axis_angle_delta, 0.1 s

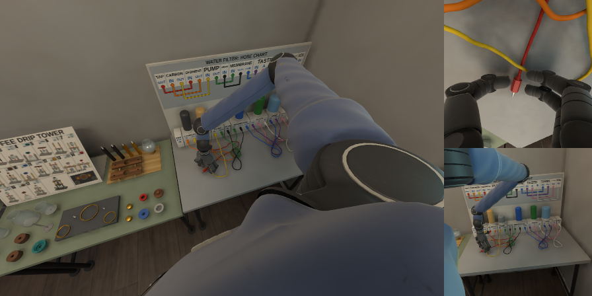R 611 -259 15, 0 2 -100, -88 -47 -1, 26, tips 0 -25 159, 15 23 160, -15 24 160. Base. Head -34 52. Camera 120 -50 903, 51 -35 -79, -57 -82 0

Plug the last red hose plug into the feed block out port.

position: -0.1 0.4 -0.2; rotation: 0.81 0.58 0.10 0.3; gripper: 2.6; thumb: 0.0 0.1 0.0; index: 0.0 0.0 0.0; middle: 0.0 0.1 0.0
base: 0.0 0.0 0.0
